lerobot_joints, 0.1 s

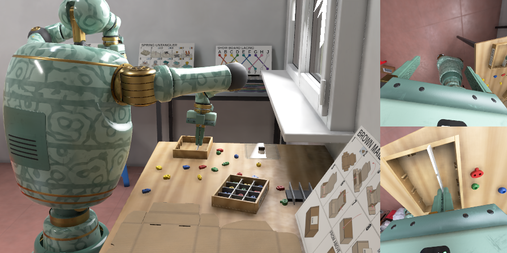R joints 104 37 -111 93 -107 91 4, 503 -194 41, -18 1 -98, 37 -93 -8, 2. L joints 125 46 -93 103 152 -124 102, 487 219 283, 0 0 -100, 0 -100 0, 110. Torso joints 242. Base. Camera -831 -987 574, 81 51 -29, 53 -85 -1
{"right_j1.pos": 104.4, "right_j2.pos": 36.5, "right_j3.pos": -110.5, "right_j4.pos": 92.8, "right_j5.pos": -106.7, "right_j6.pos": 90.8, "right_j7.pos": 4.0, "right_grip.pos": 2, "left_j1.pos": 125.2, "left_j2.pos": 45.7, "left_j3.pos": -92.6, "left_j4.pos": 102.7, "left_j5.pos": 152.4, "left_j6.pos": -124.4, "left_j7.pos": 101.8, "left_grip.pos": 100, "t1.pos": 241.9, "forward.pos": 0.0, "left.pos": 0.0, "turn_left.pos": 0.0}

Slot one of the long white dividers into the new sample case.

{"right_j1.pos": 105.6, "right_j2.pos": 34.4, "right_j3.pos": -112.4, "right_j4.pos": 94.0, "right_j5.pos": -109.9, "right_j6.pos": 92.1, "right_j7.pos": 7.9, "right_grip.pos": 0, "left_j1.pos": 125.2, "left_j2.pos": 45.6, "left_j3.pos": -92.6, "left_j4.pos": 102.7, "left_j5.pos": 152.5, "left_j6.pos": -124.4, "left_j7.pos": 101.9, "left_grip.pos": 100, "t1.pos": 241.8, "forward.pos": 0.0, "left.pos": 0.0, "turn_left.pos": 0.0}
